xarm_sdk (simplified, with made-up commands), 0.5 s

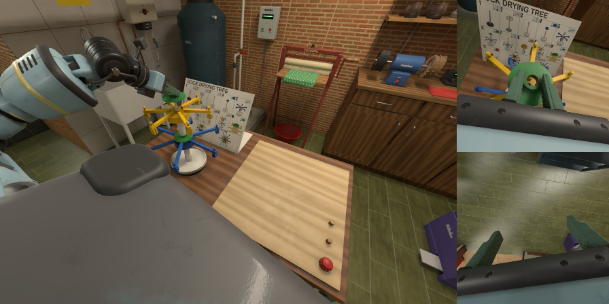R 367 -404 1197, 1 1 -100, 86 51 1, 110. L 414 550 1183, 76 11 -64, 16 -99 1, 29. Base. Head 39 44. Camera 105 52 1426, 56 46 -69, 63 -78 0
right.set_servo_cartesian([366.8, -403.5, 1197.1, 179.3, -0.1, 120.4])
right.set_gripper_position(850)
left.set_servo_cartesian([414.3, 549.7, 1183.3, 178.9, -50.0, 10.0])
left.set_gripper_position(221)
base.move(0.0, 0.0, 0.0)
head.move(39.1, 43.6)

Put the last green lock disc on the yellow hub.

right.set_servo_cartesian([366.6, -403.4, 1197.3, 179.2, -0.1, 120.4])
left.set_servo_cartesian([414.3, 549.6, 1156.7, 178.7, -50.4, 10.5])
left.set_gripper_position(0)
head.move(39.0, 43.5)
